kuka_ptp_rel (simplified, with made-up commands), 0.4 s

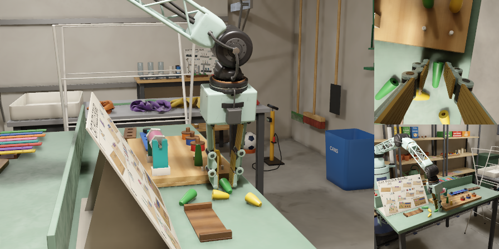R joints -5 71 52 13 57 87, 1077 148 33, 0 19 -98, 100 1 1, 36. Torso joints 229. Base. Camera 793 -897 396, 18 96 -20, 98 -18 -2

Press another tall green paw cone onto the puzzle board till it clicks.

PTP_REL {A1 5.86, A2 2.58, A3 -0.89, A4 20.58, A5 4.94, A6 -15.35}
